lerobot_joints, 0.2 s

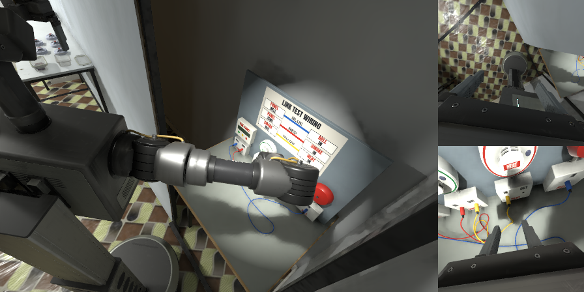R joints 51 95 -89 107 -33 -31 138, 347 -682 1009, 35 -36 -87, -71 -70 0, 45. L joints 167 18 -119 104 -77 70 164, 355 168 1539, 0 0 -100, 0 -100 0, 110. Torso joints 921. Base. Camera -262 -444 1842, 69 3 -72, 13 -99 9
{"right_j1.pos": 50.5, "right_j2.pos": 95.0, "right_j3.pos": -89.2, "right_j4.pos": 107.2, "right_j5.pos": -32.6, "right_j6.pos": -31.4, "right_j7.pos": 138.4, "right_grip.pos": 41, "left_j1.pos": 167.2, "left_j2.pos": 17.6, "left_j3.pos": -119.3, "left_j4.pos": 103.7, "left_j5.pos": -77.5, "left_j6.pos": 69.8, "left_j7.pos": 163.7, "left_grip.pos": 100, "t1.pos": 921.0, "forward.pos": 0.0, "left.pos": 0.0, "turn_left.pos": 0.0}

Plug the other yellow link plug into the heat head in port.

{"right_j1.pos": 50.9, "right_j2.pos": 98.4, "right_j3.pos": -88.0, "right_j4.pos": 113.8, "right_j5.pos": -35.5, "right_j6.pos": -33.6, "right_j7.pos": 141.3, "right_grip.pos": 41, "left_j1.pos": 167.2, "left_j2.pos": 17.5, "left_j3.pos": -119.3, "left_j4.pos": 103.5, "left_j5.pos": -77.4, "left_j6.pos": 69.8, "left_j7.pos": 163.6, "left_grip.pos": 100, "t1.pos": 920.9, "forward.pos": 0.0, "left.pos": 0.0, "turn_left.pos": 0.0}
